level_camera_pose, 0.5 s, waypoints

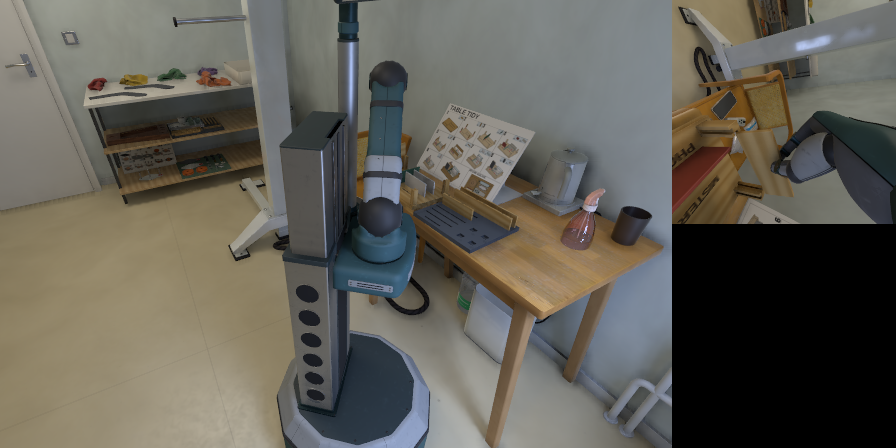R 206 591 1441, 51 79 35, -50 -7 87, 0, tips 15 40 124, 16 56 126, 6 45 62. Base. Camera 1475, -1 56 83, 100 2 0
R552648610551579535450493587000t500500500i500500500m500500500 B500500500

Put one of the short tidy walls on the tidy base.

R551650610550579535450494586000t502510497i502489496 B500500501
